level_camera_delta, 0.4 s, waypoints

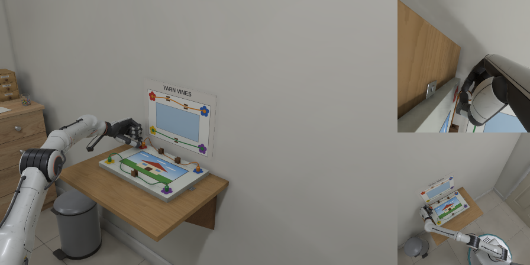R -251 650 1349, 86 50 2, 0 -4 100, 0, tips 25 55 152, 27 78 155, 9 62 100, -14 57 89, -31 57 80. Base. Camera 690, 2 39 92, 100 -4 0

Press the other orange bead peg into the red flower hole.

R500501500498497519514t500486502i498513501m500501505r500499504l500500503 B500500500
